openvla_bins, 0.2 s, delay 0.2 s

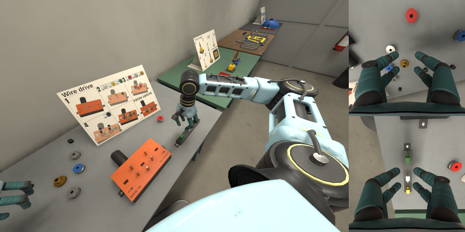R 51 36 558, 0 67 74, -79 -46 41, 26, tips 19 -21 131, 19 21 131, -19 21 131, -19 -21 131. L -460 254 337, 0 66 75, -88 36 -32, 32, tips 19 24 131, 19 -24 131, -19 -24 131, -19 24 131. Base. Camera 574, 0 -67 -75

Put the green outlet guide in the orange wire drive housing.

128 136 138 128 128 128 58 128 128 128 128 128 128 128 128 128 128 128 128 128 128 128 128 128 128 73 128 128 128 128 128 128 128 128 128 128 128 128 128 128 128
